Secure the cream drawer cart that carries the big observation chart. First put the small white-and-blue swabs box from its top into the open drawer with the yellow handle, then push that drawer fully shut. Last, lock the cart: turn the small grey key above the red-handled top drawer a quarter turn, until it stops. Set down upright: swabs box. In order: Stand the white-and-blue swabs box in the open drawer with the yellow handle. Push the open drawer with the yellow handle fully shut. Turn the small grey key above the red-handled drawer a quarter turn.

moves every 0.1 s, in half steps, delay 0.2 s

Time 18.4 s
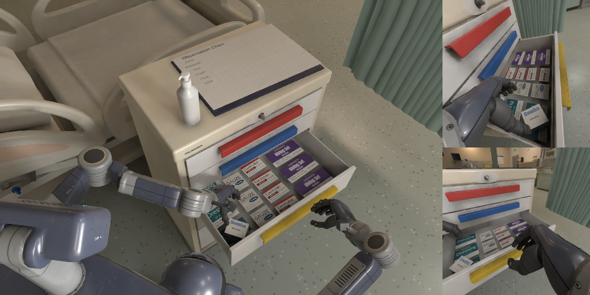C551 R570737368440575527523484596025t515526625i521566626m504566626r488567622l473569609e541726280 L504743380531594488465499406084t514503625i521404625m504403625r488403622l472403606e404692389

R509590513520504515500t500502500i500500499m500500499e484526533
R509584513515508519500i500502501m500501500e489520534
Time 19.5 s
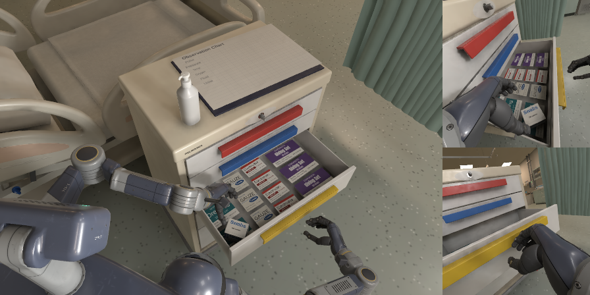C551 R573769373427550547536471588022t515529624i521566626m504566625r488566622l473568609e536734294 L503740379534593486465498406084t514503625i521404625m504403625r488403622l472403606e402691390

R499496498
R498494497
hold
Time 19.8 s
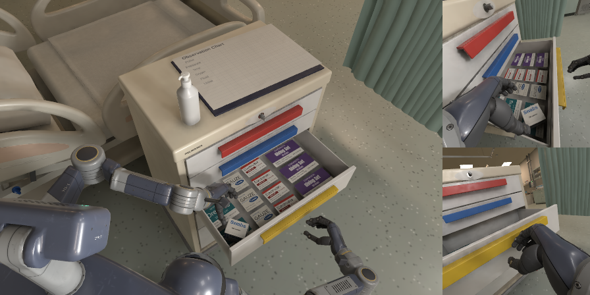C551 R573769373427551547536471588022t515529624i521566626m504566625r488566622l473568609e536734294 L503740379534593486465498406084t514503625i521404625m504403625r488403622l472403606e402691390

hold
hold
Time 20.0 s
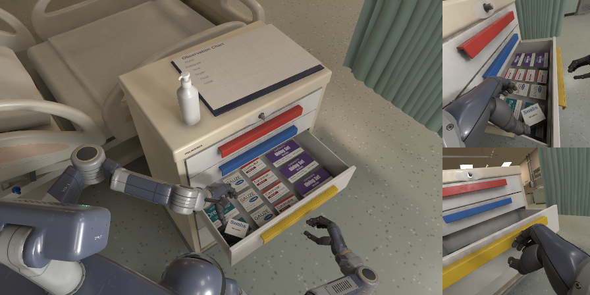C551 R573768373427551547536471588022t515529624i521566626m504566625r488566622l473568609e536734293 L503740379534593486465498406084t514503625i521404625m504403625r488403622l472403606e402691390

R489498512
R480498528
R475498534
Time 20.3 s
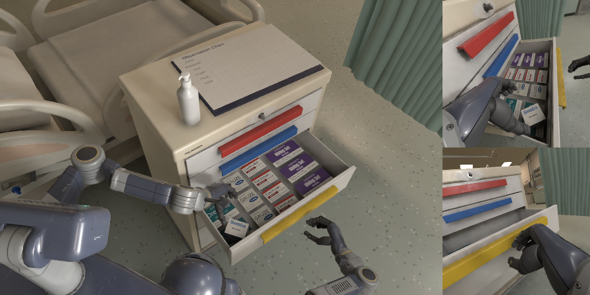C551 R573769374427551547536471588022t515529624i521566626m504566625r488566622l473568609e535734294 L503740379534593486465498406084t514503625i521404625m504403625r488403622l472403606e402691390

R471496536501502502500
R462496550502504503500
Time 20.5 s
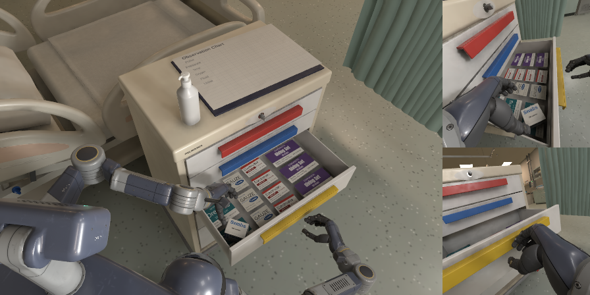C551 R570769377427551546536471589022t515529624i521566626m504566625r488566622l473568609e534735294 L503740379534593486465498406084t514503625i521404625m504403625r488403622l472403606e402691390

R450500568502504503500
R440500579502504503500i501505501e479518519
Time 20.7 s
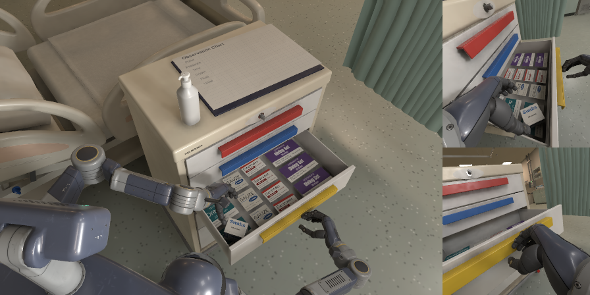C551 R568768381428550548538471588020t515529624i521562625m504566625r488566622l473568609e532738295 L503740379534593486465498406084t514503625i521404625m504403625r488403622l472403606e402691390

R438500583502504503500i501506501
R438500583502504503500i501507501
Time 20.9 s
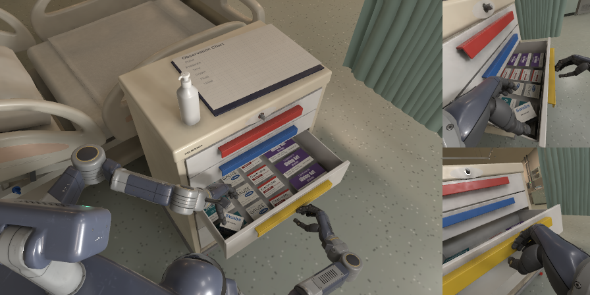C551 R563768389428548549540471587020t515529624i521561624m504566625r488566622l473568609e530740297 L503740379534593486465498406084t514503625i521404625m504403625r488403622l472403606e402691390

R440498582502506503500i501508502
R440498582504506502500
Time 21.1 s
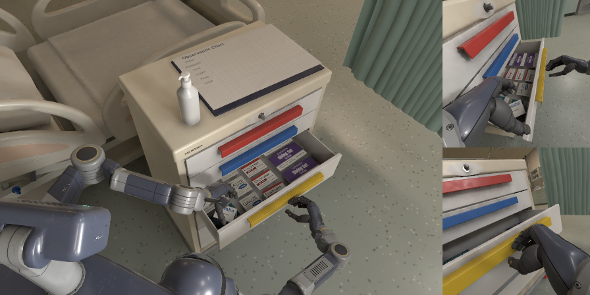C551 R556769399428547551541471586020t515529624i521561624m504566625r488566622l473568609e527741300 L503740379534593486465498406084t514503625i521404625m504403625r488403622l472403606e402691390

R440498582505504504500i500509502
R441498581503504505500i500509502
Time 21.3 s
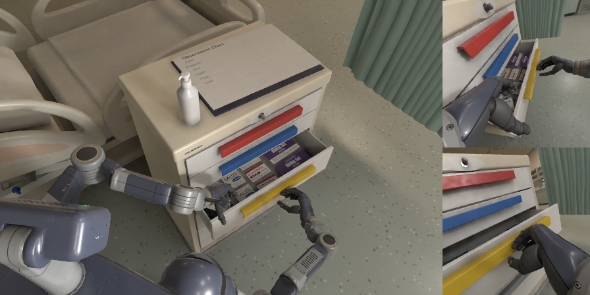C551 R550769408428546553544471585020t515529624i521562624m504566625r488566622l473568609e525743304 L503740379534593486465498406084t514503625i521404625m504403625r488403622l472403606e402691390

R447498575502506503500i500509502e493500536
R457498558
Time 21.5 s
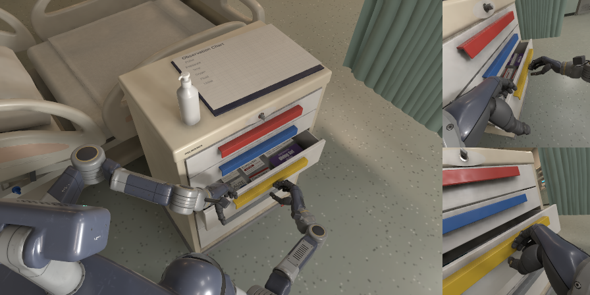C551 R544769417428544554545470584021t515529624i521563625m504566625r488566622l473568609e523743308 L503740379534593486465498406084t514503625i521404625m504403625r488403622l472403606e402691390

R469498540
R479498529
